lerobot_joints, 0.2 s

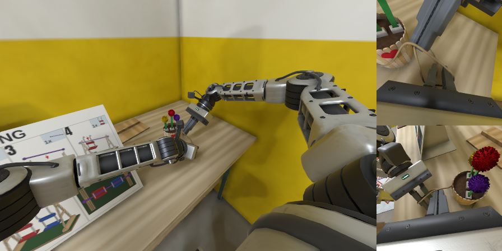R joints 98 61 -115 78 -32 69 -94, 477 -265 875, -3 74 -67, 100 4 0, 1. L joints 79 -11 -104 75 -134 36 50, 436 -269 810, 36 -66 -66, -87 -49 1, 14. Torso joints 328. Base. Camera 114 -47 1216, 68 -44 -59, -54 -84 0
{"right_j1.pos": 97.8, "right_j2.pos": 60.7, "right_j3.pos": -114.9, "right_j4.pos": 78.0, "right_j5.pos": -31.6, "right_j6.pos": 69.3, "right_j7.pos": -94.4, "right_grip.pos": 1, "left_j1.pos": 78.6, "left_j2.pos": -11.0, "left_j3.pos": -103.9, "left_j4.pos": 74.7, "left_j5.pos": -134.0, "left_j6.pos": 35.6, "left_j7.pos": 49.8, "left_grip.pos": 13, "t1.pos": 328.0, "forward.pos": 0.0, "left.pos": 0.0, "turn_left.pos": 0.0}

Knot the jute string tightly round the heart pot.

{"right_j1.pos": 97.4, "right_j2.pos": 60.6, "right_j3.pos": -114.8, "right_j4.pos": 77.3, "right_j5.pos": -31.5, "right_j6.pos": 69.6, "right_j7.pos": -95.0, "right_grip.pos": 0, "left_j1.pos": 77.2, "left_j2.pos": -13.8, "left_j3.pos": -103.2, "left_j4.pos": 71.7, "left_j5.pos": -136.5, "left_j6.pos": 39.0, "left_j7.pos": 53.3, "left_grip.pos": 13, "t1.pos": 328.0, "forward.pos": 0.0, "left.pos": 0.0, "turn_left.pos": 0.0}
